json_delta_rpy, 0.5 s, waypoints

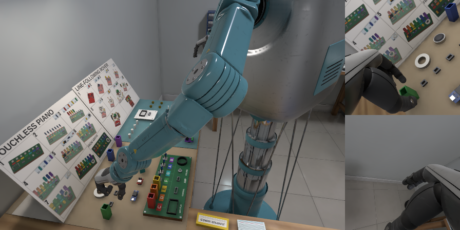R 542 -165 255, 0 0 -100, 100 0 0, 96, tips 15 -12 123, 21 106 124, 4 106 125. L 112 642 87, 0 -1 -100, -82 -58 0, 19, tips 15 -23 124, 15 -70 125, 6 -43 74. Base. Camera -376 774 668, 67 -52 -53, -62 -78 -2

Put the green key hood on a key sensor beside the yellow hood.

{"right": {"position": {"x": 0.2, "y": 0.0, "z": -0.1}}, "left": {"position": {"x": 3.7, "y": 34.3, "z": -10.4}, "rotation": {"roll": 0.3, "pitch": 0.1, "yaw": -1.4}, "thumb": {"thumb_x": -0.7, "thumb_y": -0.6, "thumb_z": 0.0}, "index": {"index_x": -0.1, "index_y": -0.3, "index_z": 0.0}, "middle": {"middle_x": -0.3, "middle_y": -0.4, "middle_z": 0.2}}, "base": {"forward": 0.0, "left": -0.1, "turn_left": 0.0}}
